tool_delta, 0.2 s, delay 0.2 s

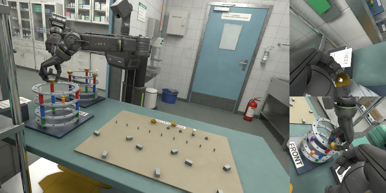R -438 140 860, 0 100 0, 19 0 -98, 30, tips 13 18 105, 20 61 105, 5 61 105, -8 34 55, -18 33 50. L -390 218 708, 1 100 0, 97 -1 23, 19, tips 15 -23 104, 20 -55 105, 4 -53 104, -8 -34 51, -18 -33 46. Base. Camera 400, 4 33 94, 99 -13 0

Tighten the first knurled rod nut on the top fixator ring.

R499501501500500500501t500500500i500500500m500500500r500500499l500500500 L500499502501501563482t500471487i497519493m501509496r500500497l500499498
